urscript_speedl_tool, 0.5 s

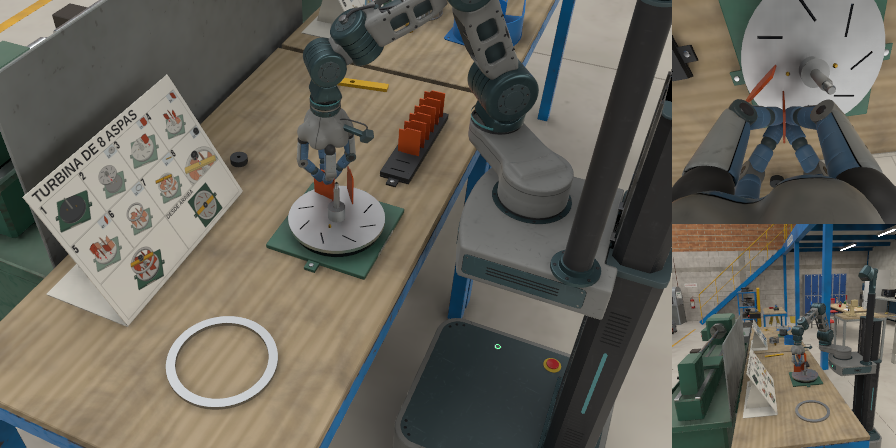R -26 967 1193, 0 100 0, -98 0 -18, 5, tips 0 -12 156, 12 0 157, 0 12 157, -11 0 157. Base. Camera 1070, 0 68 73, 100 1 0

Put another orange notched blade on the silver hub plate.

speedl(in_tool([0.000, 0.000, 0.000, 0.00, 0.00, 0.00]), a=5)
rq_move(229)
set_thumb([0.000, -0.023, 0.007])
set_index([0.032, 0.000, 0.012])
set_middle([0.001, 0.033, 0.013])
set_ring([-0.033, 0.000, 0.013])
set_base([0.000, 0.000, 0.000])
